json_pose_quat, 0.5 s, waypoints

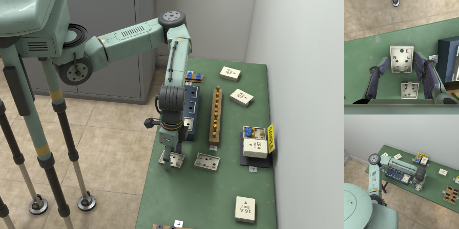R 538 -226 23, -1 0 -100, 36 93 0, 64. Base. Camera 502 -1036 993, 3 72 -70, 100 -4 1
{"arm": {"position": [0.538, -0.226, 0.023], "rotation": [0.002, -0.183, -0.983, 0.001], "gripper": 0.064}, "base": [0.000, 0.000, 0.000]}

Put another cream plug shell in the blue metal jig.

{"arm": {"rotation": [0.002, -0.183, -0.983, 0.002], "gripper": 0.049}}
